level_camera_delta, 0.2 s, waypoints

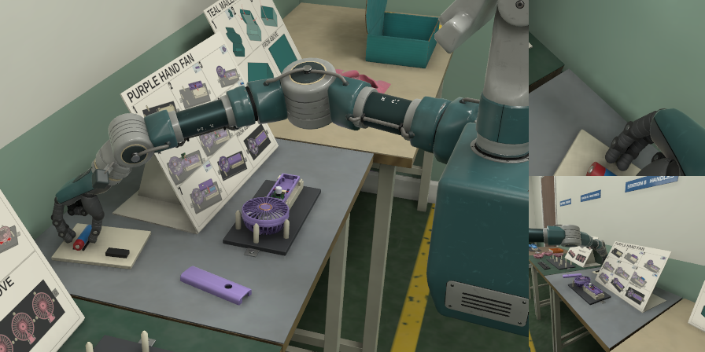R -326 755 1184, 0 100 -1, -98 0 18, 28, tips 15 26 124, 23 68 125, 6 69 125, -10 40 66, -21 39 60. Base. Camera 783, 1 47 88, 100 -1 0

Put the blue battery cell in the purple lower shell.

R500500500500500500501t500501500i500499500m500499500r500500499l501500500 B500500500
